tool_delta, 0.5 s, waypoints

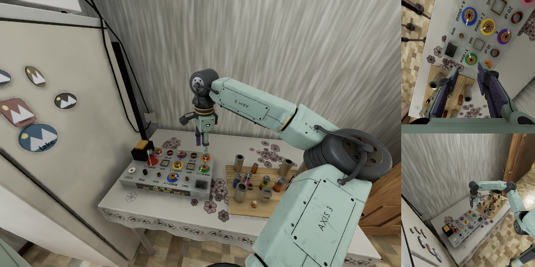R 10 350 413, -1 100 0, -28 0 96, 41. Base. Head 24 35. Camera 566, 0 58 82, 100 0 0

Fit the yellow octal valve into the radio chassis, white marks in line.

R326403525500499488500 B500500500
